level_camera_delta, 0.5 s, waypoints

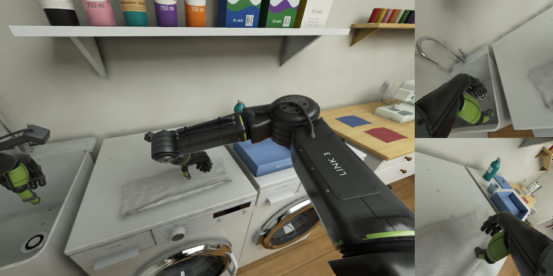R -47 426 419, 1 100 6, 63 -6 78, 40, tips 15 19 124, 21 74 125, 4 74 125, -12 75 122, -28 77 109. L -404 314 247, 0 100 -1, 58 -1 -82, 40, tips 15 -19 124, 21 -74 125, 4 -75 125, -13 -75 122, -28 -77 109. Base. Camera 1338, 0 55 83, 100 0 0

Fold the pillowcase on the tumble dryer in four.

R441504506494560503501i500500500m500500500r500500499l500500500 L502500501500500500501t500500500i501499500r500500500l500500500 B500500500
